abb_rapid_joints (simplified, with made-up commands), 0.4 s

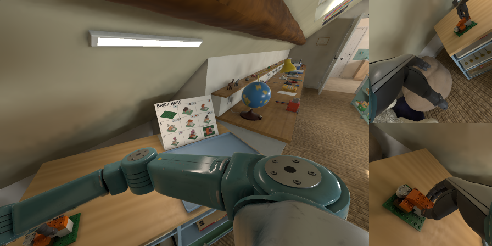R joints 83 -2 -85 64 33 -88 95, 624 4 68, 1 2 -100, 88 -47 0, 30, tips 15 23 125, 23 69 126, 6 68 125. L joints -3 64 34 123 75 -81 2, 431 419 193, 0 0 -100, -96 29 0, 96, tips 15 12 123, 21 -106 124, 4 -106 125. Torso joints 210. Base. Head -55 30. Camera 162 -74 567, 49 -71 -51, -82 -57 0
T_ROB_R: MoveAbsJ [83.1,-1.6,-84.8,63.7,33.1,-88.4,95.4], v10, fine, tool0;
T_ROB_R: g_MoveTo 30.2;
T_ROB_R: Set_thumb [14.9,23.2,124.5];
T_ROB_R: Set_index [23.1,68.6,125.5];
T_ROB_R: Set_middle [6.5,68.2,125.0];
T_ROB_L: MoveAbsJ [-2.5,63.6,34.2,123.3,75.5,-80.5,1.6], v10, fine, tool0;
T_ROB_L: g_MoveTo 96.0;
T_ROB_L: Set_thumb [15.2,12.0,123.1];
T_ROB_L: Set_index [21.2,-105.7,124.2];
T_ROB_L: Set_middle [4.1,-106.2,125.3];
Set_torso [209.6];
Set_base [0.0,0.0,0.0];
Set_head [-55.5,30.4];

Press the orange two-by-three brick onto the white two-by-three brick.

T_ROB_R: MoveAbsJ [86.2,6.5,-84.7,75.5,36.8,-93.5,97.7], v150, fine, tool0;
T_ROB_R: g_MoveTo 46.8;
T_ROB_R: Set_thumb [14.8,15.1,124.5];
T_ROB_R: Set_index [23.1,76.9,125.5];
T_ROB_R: Set_middle [6.5,77.4,125.0];
T_ROB_L: MoveAbsJ [-2.5,63.7,34.0,123.2,75.4,-80.4,1.6], v10, fine, tool0;
